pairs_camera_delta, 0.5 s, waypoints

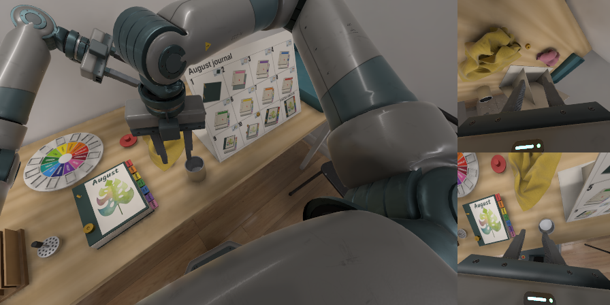R -130 8 438, -13 54 83, 96 -15 25, 46. L -252 -234 569, 78 22 59, 11 -97 22, 46. Base. Head -27 54. Camera 503, 0 -58 -81

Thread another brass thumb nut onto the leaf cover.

R: position x=+0 y=+0 z=+0 rotation rx=+0.1 ry=+0.0 rz=+0.0 | L: position x=+33 y=-5 z=+47 rotation rx=-14.1 ry=-30.4 rz=-0.3
